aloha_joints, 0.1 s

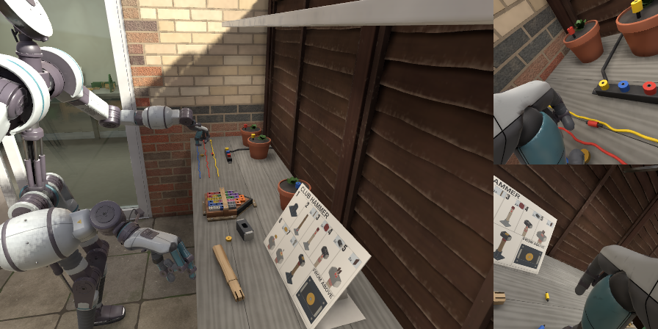R joints -18 46 16 121 -4 -54 58, 518 -599 950, 37 -28 -88, 76 -46 47, 36, tips 22 19 153, 22 96 155, 8 54 93. L joints 22 52 -13 88 20 -71 62, 652 637 856, 2 0 -100, -65 -76 -1, 19, tips 24 -30 133, 25 -86 135, 9 -54 93. Torso joints 562. Base. Camera 570 -1225 1571, 19 89 -42, 98 -20 2
[0.381, 0.901, -0.233, 1.528, 0.358, -1.232, 1.075, 0.16, 0.024, -0.030, 0.133, 0.025, -0.086, 0.135, 0.009, -0.054, 0.093, -0.312, 0.809, 0.287, 2.103, -0.063, -0.938, 1.011, 0.30, 0.022, 0.019, 0.153, 0.022, 0.096, 0.155, 0.008, 0.054, 0.093, 0.562, 0.000, 0.000, 0.000]

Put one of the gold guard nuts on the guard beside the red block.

[0.387, 0.884, -0.242, 1.460, 0.344, -1.199, 1.064, 0.16, 0.024, -0.030, 0.133, 0.025, -0.087, 0.135, 0.009, -0.054, 0.093, -0.313, 0.809, 0.288, 2.103, -0.063, -0.937, 1.012, 0.30, 0.022, 0.019, 0.153, 0.022, 0.096, 0.155, 0.008, 0.054, 0.093, 0.562, 0.000, 0.000, 0.000]
